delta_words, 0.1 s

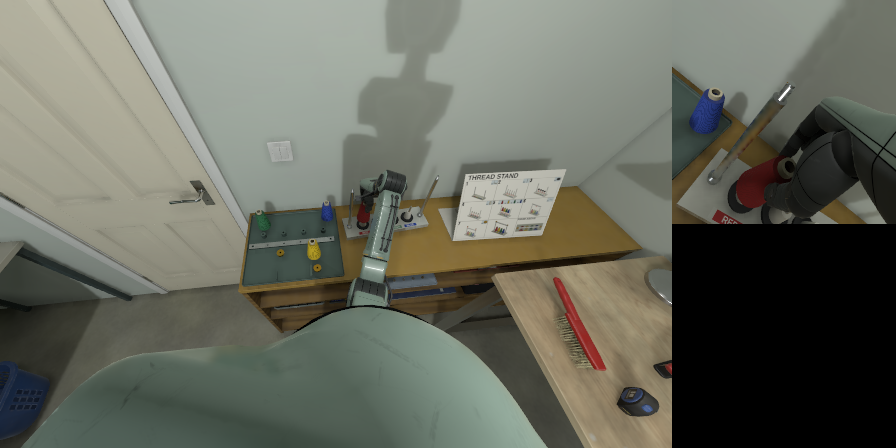R 122 700 615, -1 100 1, -20 -1 98, 20, tips 20 28 149, 20 79 150, 8 54 75, -13 52 67. Base. Head 24 54. Camera 865, 0 81 59, 100 0 0

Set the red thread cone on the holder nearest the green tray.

R right 1 down 23 tipaway 0 close 15t502516497i502484496m500500500r500500500 B500500500
